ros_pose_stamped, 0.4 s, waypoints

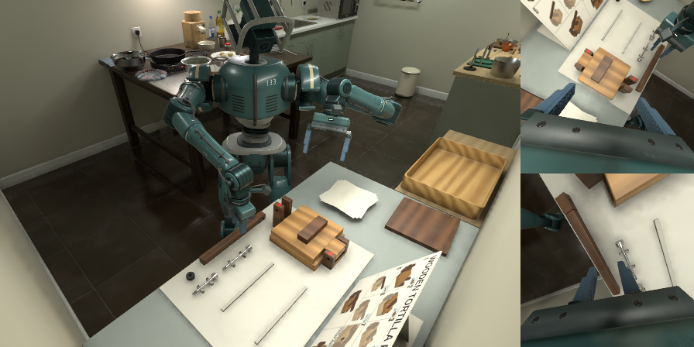R 555 -63 121, -11 -4 -99, 85 52 -12, 38. L 426 213 302, 45 -21 -86, -43 -90 0, 110. Base. Camera 1244 -28 824, -81 4 -59, 4 100 1
right_pose: {position: {x: 0.5549, y: -0.0626, z: 0.1214}, orientation: {x: -0.490, y: -0.870, z: 0.045, w: 0.040}}
right_gripper: {position: 0.0377}
left_pose: {position: {x: 0.4257, y: 0.2131, z: 0.3023}, orientation: {x: 0.942, y: -0.213, z: 0.254, w: 0.055}}
left_gripper: {position: 0.1100}
base: {forward: 0.0000, left: 0.0000, turn_left: 0.000}

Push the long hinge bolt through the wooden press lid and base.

right_pose: {position: {x: 0.5562, y: -0.0379, z: 0.0950}, orientation: {x: -0.410, y: -0.903, z: 0.120, w: -0.046}}
right_gripper: {position: 0.0327}
left_pose: {position: {x: 0.4257, y: 0.2132, z: 0.3023}, orientation: {x: 0.942, y: -0.214, z: 0.254, w: 0.056}}
